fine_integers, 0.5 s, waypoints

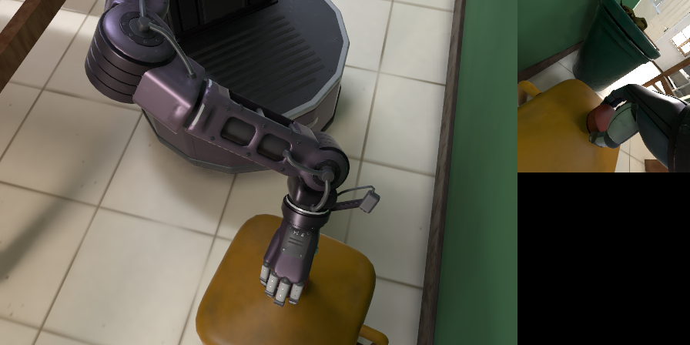R 590 -218 382, 1 -1 -100, 63 -77 1, 47, tips 11 12 104, 18 70 105, 3 73 105, -12 68 102, -23 66 92. Camera 763 -378 1108, -43 24 -87, 50 87 0
59033,-21794,38239,29513,10557,47,4730,1135,1178,10412,1829,6990,10515,261,7346,10481,-1206,6819,10178,-2316,6641,9179

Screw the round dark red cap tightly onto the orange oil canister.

58991,-21671,38905,29551,10588,20,7222,1219,-306,10408,1732,8031,10548,377,8253,10509,-1084,8101,10193,-2319,8047,8982
